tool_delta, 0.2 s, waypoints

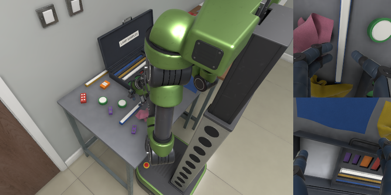R 227 809 1072, 0 100 0, -31 0 -95, 126, tips 0 -75 146, 12 74 147, -12 74 147. L -5 889 704, 0 100 0, -79 0 61, 34, tips 0 26 145, 12 -25 146, -12 -25 146. Base. Camera 1761, 4 77 63, 100 -5 0

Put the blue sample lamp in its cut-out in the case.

R500500500t500500500i500500500m500500500 L502499510500500500501t500500500i500500500m500499500 B500500500
